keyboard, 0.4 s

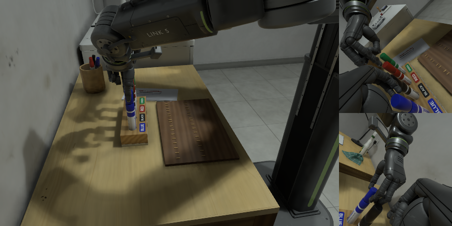R -118 264 644, -10 92 -37, -45 -38 -81, 0, tips 18 37 67, 15 39 104, 5 36 63, -8 34 56, -19 32 50. L -108 296 560, -1 100 -1, 17 -1 -99, 31, tips 12 -17 105, 20 -60 105, 6 -62 106, -8 -34 53, -18 -33 47. Base. Camera 1195, -1 54 84, 100 1 0

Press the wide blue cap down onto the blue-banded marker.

L> d2 r16 s1 q2 middle 0 -1 -1 ring 0 0 1
